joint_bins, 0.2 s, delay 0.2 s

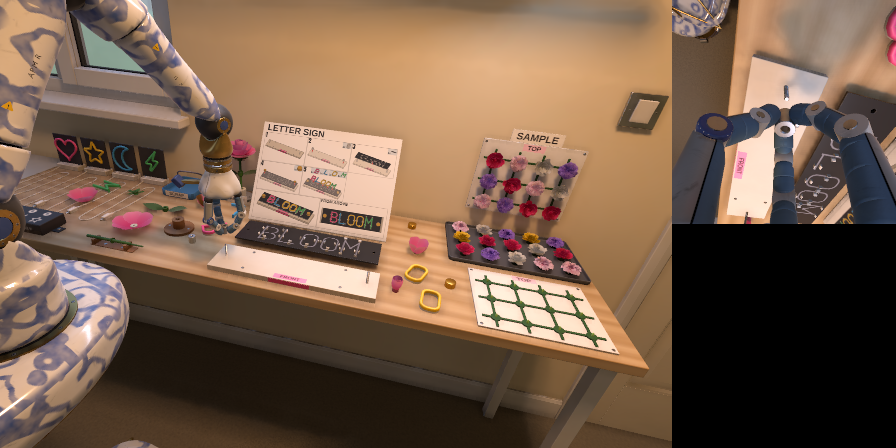R joints -10 28 -19 114 14 38 -15, 478 -42 99, 2 0 -100, 100 -5 2, 11, tips 0 -12 146, 11 7 146, -13 7 147. Torso joints 518. Base. Camera -131 -561 550, 82 31 -48, 40 -91 8

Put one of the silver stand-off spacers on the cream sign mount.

128 129 128 128 129 127 127 0 128 128 128 128 128 128 128 128 128 128 128 128 128
